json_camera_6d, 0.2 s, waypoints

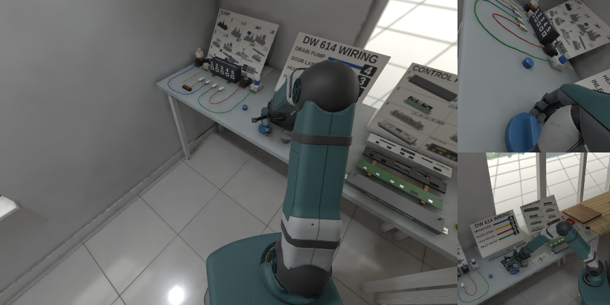R 171 -120 913, 7 62 78, -4 -78 62, 65, tips 15 3 125, 21 83 125, 4 83 125. Base. Camera 657, 0 -62 -78
{"arm": {"position": [0.171, -0.120, 0.913], "rotation": [-0.997, 0.071, 0.033, -0.035, -0.785, 0.619], "gripper": 0.065, "thumb": [0.015, 0.003, 0.125], "index": [0.021, 0.083, 0.125], "middle": [0.004, 0.083, 0.125]}, "base": [0.000, 0.000, 0.000]}

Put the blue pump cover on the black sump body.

{"arm": {"position": [0.201, -0.173, 0.879], "rotation": [-0.997, 0.020, 0.072, 0.020, -0.856, 0.517], "gripper": 0.053, "thumb": [0.016, 0.014, 0.125], "index": [0.021, 0.076, 0.125], "middle": [0.004, 0.079, 0.124]}, "base": [0.000, 0.000, 0.000]}
